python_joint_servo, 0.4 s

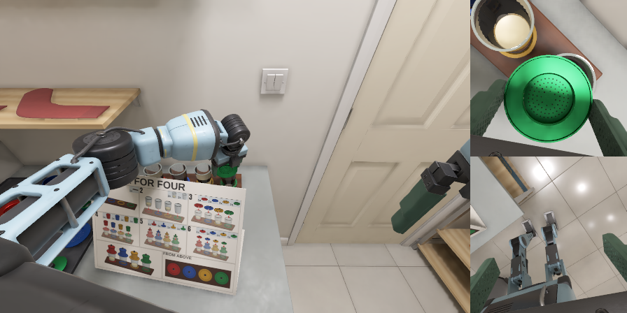R joints 129 50 -77 128 -58 104 -88, 299 -197 414, 0 0 -100, -14 -99 0, 110. L joints 95 20 -92 64 -113 82 93, 626 188 128, 21 21 -96, 72 -70 0, 87. Torso joints 487. Base. Head 15 40. Camera 135 22 620, 74 20 -64, 26 -97 0
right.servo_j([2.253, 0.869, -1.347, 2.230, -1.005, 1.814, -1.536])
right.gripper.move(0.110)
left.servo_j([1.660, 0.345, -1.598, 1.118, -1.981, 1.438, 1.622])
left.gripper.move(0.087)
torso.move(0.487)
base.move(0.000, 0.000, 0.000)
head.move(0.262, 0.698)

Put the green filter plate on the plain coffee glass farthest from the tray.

left.servo_j([1.643, 0.250, -1.593, 0.899, -1.973, 1.384, 1.510])
left.gripper.move(0.077)
head.move(0.259, 0.698)
